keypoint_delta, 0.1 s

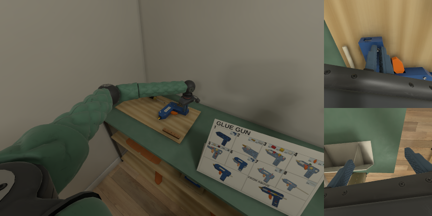R 721 312 272, 0 100 0, 94 0 -34, 110. L 177 625 706, 0 100 0, -82 0 -58, 7. Base. Head 20 40. Camera 1480, 0 65 76, 100 1 0

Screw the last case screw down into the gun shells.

R500500500 L500500500488499491513499508
